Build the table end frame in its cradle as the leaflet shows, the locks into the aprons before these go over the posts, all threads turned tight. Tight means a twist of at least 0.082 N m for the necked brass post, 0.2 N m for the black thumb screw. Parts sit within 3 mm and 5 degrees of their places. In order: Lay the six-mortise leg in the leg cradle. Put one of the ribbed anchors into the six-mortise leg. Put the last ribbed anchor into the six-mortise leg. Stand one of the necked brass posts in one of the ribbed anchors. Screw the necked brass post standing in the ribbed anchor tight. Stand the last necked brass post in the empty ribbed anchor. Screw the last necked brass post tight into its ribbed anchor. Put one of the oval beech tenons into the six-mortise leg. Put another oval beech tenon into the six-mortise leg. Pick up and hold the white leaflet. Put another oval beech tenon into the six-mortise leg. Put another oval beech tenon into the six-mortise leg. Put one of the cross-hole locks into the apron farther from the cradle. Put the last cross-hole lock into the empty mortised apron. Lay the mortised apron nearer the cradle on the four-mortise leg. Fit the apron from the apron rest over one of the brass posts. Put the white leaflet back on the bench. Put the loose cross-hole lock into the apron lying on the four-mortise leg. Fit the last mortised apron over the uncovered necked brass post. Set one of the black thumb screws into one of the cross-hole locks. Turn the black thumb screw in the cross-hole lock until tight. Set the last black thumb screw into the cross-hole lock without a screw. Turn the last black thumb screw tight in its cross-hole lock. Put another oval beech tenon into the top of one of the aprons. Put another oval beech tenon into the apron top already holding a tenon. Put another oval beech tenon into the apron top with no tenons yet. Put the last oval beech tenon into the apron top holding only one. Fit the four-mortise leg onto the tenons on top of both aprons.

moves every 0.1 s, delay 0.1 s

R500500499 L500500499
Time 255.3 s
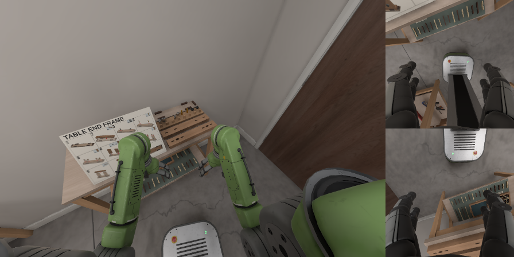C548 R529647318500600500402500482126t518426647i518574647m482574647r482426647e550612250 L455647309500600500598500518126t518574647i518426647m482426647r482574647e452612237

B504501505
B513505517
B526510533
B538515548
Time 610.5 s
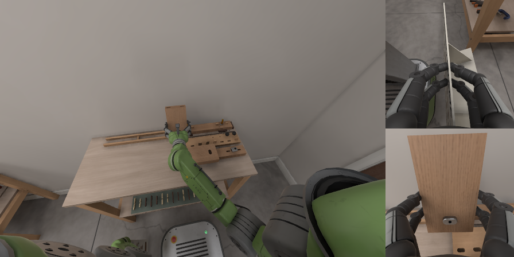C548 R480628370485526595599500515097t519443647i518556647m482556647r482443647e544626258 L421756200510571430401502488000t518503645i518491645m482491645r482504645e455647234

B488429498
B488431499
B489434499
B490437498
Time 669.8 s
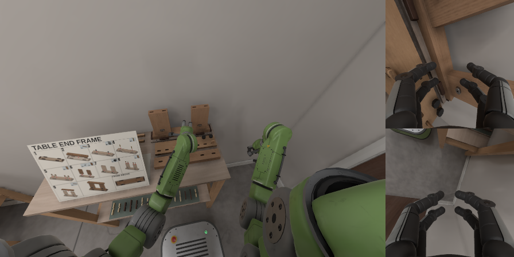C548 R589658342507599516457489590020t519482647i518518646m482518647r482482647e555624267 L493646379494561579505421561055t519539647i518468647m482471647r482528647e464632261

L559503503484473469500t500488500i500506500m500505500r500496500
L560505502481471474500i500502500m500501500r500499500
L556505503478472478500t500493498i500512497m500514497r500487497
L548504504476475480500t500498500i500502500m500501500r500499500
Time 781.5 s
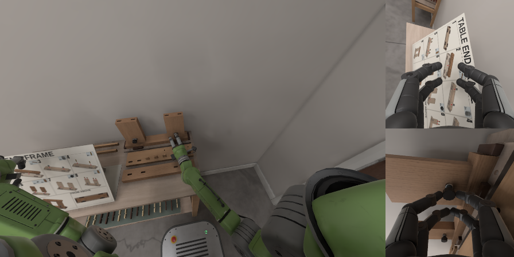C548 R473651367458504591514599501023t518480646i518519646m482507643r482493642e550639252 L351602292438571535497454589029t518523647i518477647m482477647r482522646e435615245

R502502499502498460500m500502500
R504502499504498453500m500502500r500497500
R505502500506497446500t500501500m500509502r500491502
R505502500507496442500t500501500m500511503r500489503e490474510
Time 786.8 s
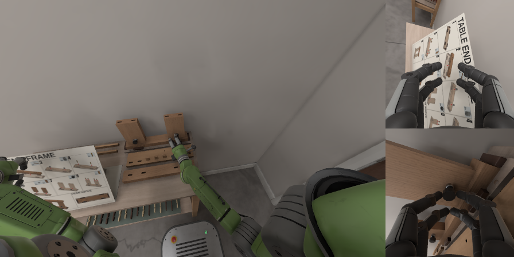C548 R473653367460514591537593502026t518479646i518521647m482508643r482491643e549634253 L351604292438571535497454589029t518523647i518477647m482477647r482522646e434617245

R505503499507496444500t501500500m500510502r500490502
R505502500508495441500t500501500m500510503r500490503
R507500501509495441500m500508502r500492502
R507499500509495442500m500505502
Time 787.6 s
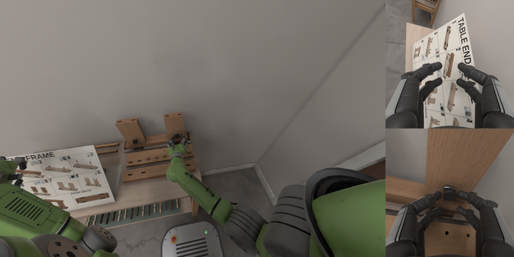C548 R479654368493531595589459519029t518478646i518523647m482522647r482478646e541618260 L351603292438571535497454589029t518523647i518477647m482477647r482522646e434617245

R505494500513497442500
R504494500514498443500
R502495500514498452500
R501497499509499473500
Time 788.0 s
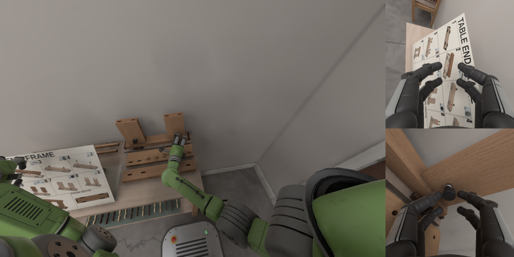C548 R481651368507511599528404508029t518478646i518523647m482523646r482478647e535618263 L352603292438571535497454589029t518523647i518477647m482477647r482522646e434617245

R501498499503500491500
hold
R502500499
hold
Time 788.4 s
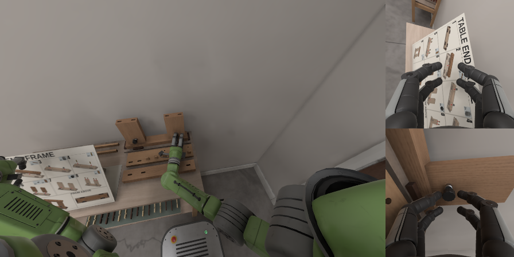C548 R481650368508501600504400501029t518478646i518523647m482523646r482478647e534619264 L352603291438571535497454589029t518523647i518477647m482477647r482522646e434617245

Rt500501500i500497499m500499500r500502499
R502500500500499500500t500504500i500494499m500495500r500506499
R503500499i500495500r500505500
Rt500504500i500496500m500495500r500504500
Rt500499500i500501500m500495500r500504500
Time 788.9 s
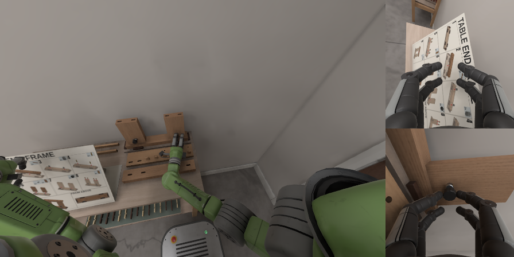C548 R482651368507502600504400501023t518480646i518520647m482519646r482482646e534619264 L352603292438571535497454589029t518523647i518477647m482477647r482522646e434617245

Rt500508497i500487495m500489496r500511496
Rt500520491i500471486m500474487r500526487
Rt500529485i500459476m500464477r500536477
R501500499500499502500t500528485m500472481r500528481
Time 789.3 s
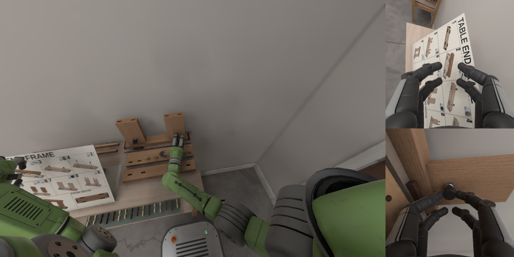C548 R482651368507502600504400501020t518482646i518518646m482507643r482493643e534619264 L352603291438571535497454589029t518523647i518477647m482477647r482522646e434617245

R500502499497500519500t500529485i500460476m500474483r500526483
R499504499493500542500t501528486i500461477m500475484r500526484
R498505499491500556500
R497505499490500560500
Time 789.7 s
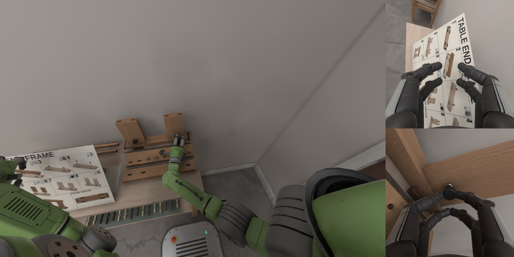C548 R481652368506508600532405506018t518483645i518517646m482505641r482495641e536620263 L352603291438571535497454589029t518523647i518477647m482477647r482522646e434617245

R496503499490500561500t500527487i500462478m500475485r500524485
R495502499490500561500
R494501498491501560500t500526487i500462479m500476486
R495499498491501560500i500463480r500523486
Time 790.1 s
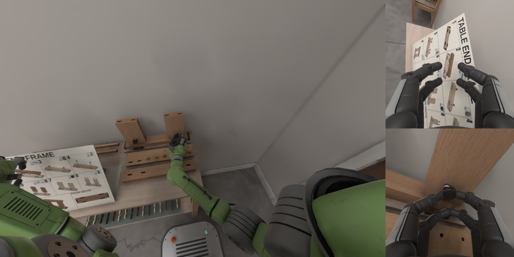C548 R479655368491523597592464517018t518483646i518517646m482505642r482496642e542622259 L352603291439571535497454589029t518523647i518477647m482477647r482522646e434617245

R495498499490500560500t500525488i500464480m500477486
R495496499490500560500r500522486
R496495499490500560500i500465481m500478487r500522487
R497495499491501561500
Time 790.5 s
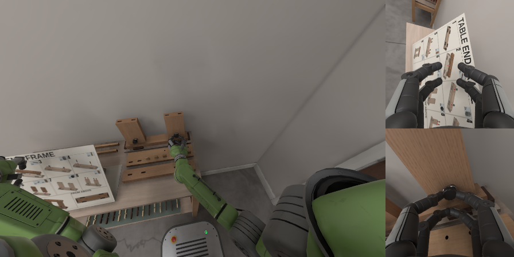C548 R475654368472522593587547515018t518483646i518517646m482505642r482495642e547627256 L352603292439571535497454589029t518523647i518477647m482477647r482522646e434617245

R499494499491501558500
R500494500491500555500t501524489m500479488r500521488
R501495500493500542500
R502498500497500521500i500466482
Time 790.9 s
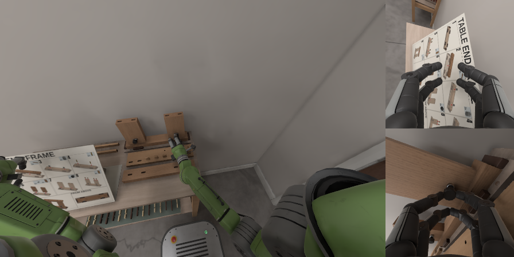C548 R473651367460507591524597503018t518483646i518517646m482505642r482495642e550638253 L352603292439571535497454589029t518523647i518477647m482477647r482522646e434617245

R502499500m500480488r500520488
Rt500523489i500467482
R502500500500501500500i500467483m500480489
hold
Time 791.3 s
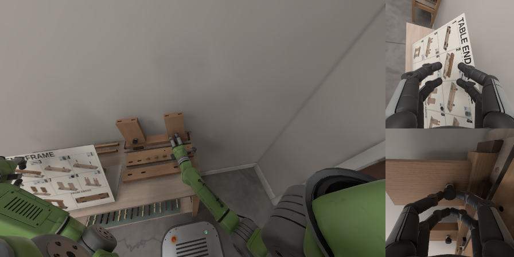C548 R473651367459502591505600500018t518483646i518517646m482505642r482495642e550641253 L352603292439571535497454589029t518523647i518477647m482477647r482522646e434617245

hold
R503501500501500498500t500512496i500482493m500490495r500510495
R503501500501500496500t501500500i500499500m500499500r500501500
R503501500501500494500t500499500i500501500m500501500r500499500
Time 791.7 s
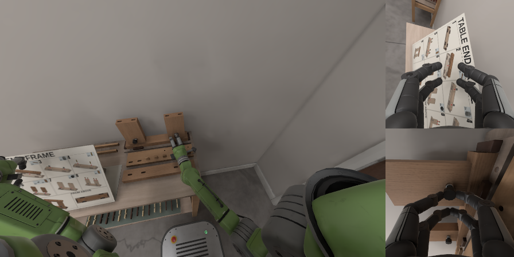C548 R473651367459502591505600500019t518483646i518517646m482506642r482495642e550641253 L352603292438571535497454589029t518523647i518477647m482477647r482522646e434617245

R503501500501500490500t500499500i500501500m500501500r500499500
R503502500502500477500t500499499i500501499m500502499r500498499
R503503500502499465500t500498500i500502500r500498500
R503504499502499456500t500497500i500503500m500503500r500497500
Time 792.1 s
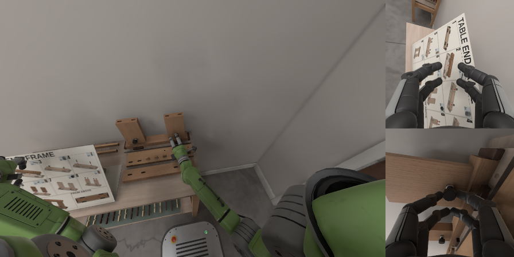C548 R473651367460507591522598502024t518480646i518520647m482508643r482493643e550638253 L351603292438571535497454589029t518523647i518477647m482477647r482522646e434617245

R504504499504498449500t500497500i500502500
R505503499506496444500t500499500
R506502499507495442500
R507501500508495441500m500507502r500492502
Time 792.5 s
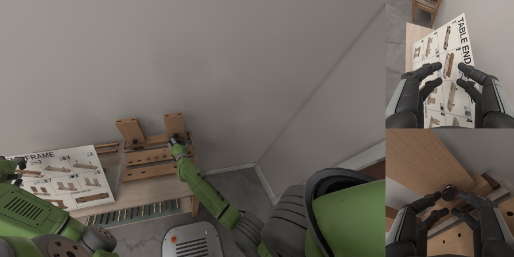C548 R475654367469526591579561509029t518477646i518522646m482510643r482490643e547625255 L351603292438571535497454589029t518523647i518477647m482477647r482522646e434617245

R507500500509495441500m500509503r500490503
R507498501510495442500m500510503r500490503
R507498501510495442500m500507502r500493502e487496509
R507496501511495442500 Le501499499
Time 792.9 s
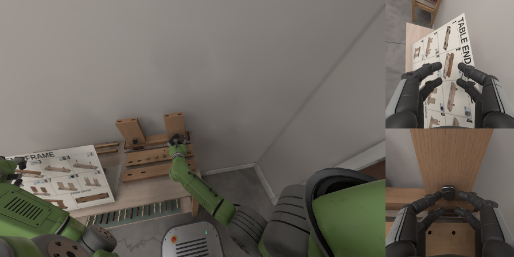C548 R478655368488532594596481519028t518478646i518522646m482518645r482482645e543618259 L351603292438571535497454589029t518523647i518477647m482477647r482522646e434617245

R506495500512496442500
R505494500513497443500
R504495500514498443500
R503494500514498450500
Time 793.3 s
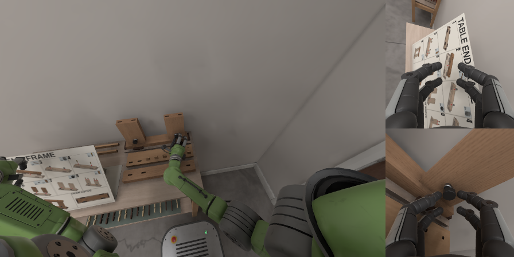C548 R481653368504518598549414514028t518478646i518522646m482522646r482478646e537618262 L351604292438571535497454589029t518523647i518477647m482477647r482522646e434617245

R501497499509499470500m500501501
R501498499
R501499499501500499500i500501500
hold
